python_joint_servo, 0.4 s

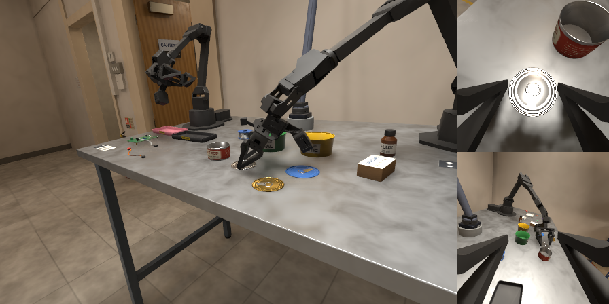R joints -10 -15 141 81 92 35, 288 -305 1082, 5 99 -11, 95 -1 31, 66. L joints 46 36 86 25 29 140, 436 20 862, 22 -51 -83, -92 -38 0, 66. Camera 894 335 1060, -75 -59 -30, -60 80 -8
right.servo_j([-0.168, -0.261, 2.468, 1.409, 1.599, 0.604])
right.gripper.move(0.066)
left.servo_j([0.805, 0.620, 1.500, 0.430, 0.500, 2.444])
left.gripper.move(0.066)

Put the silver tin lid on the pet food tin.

left.servo_j([0.807, 0.621, 1.500, 0.434, 0.493, 2.442])
left.gripper.move(0.062)
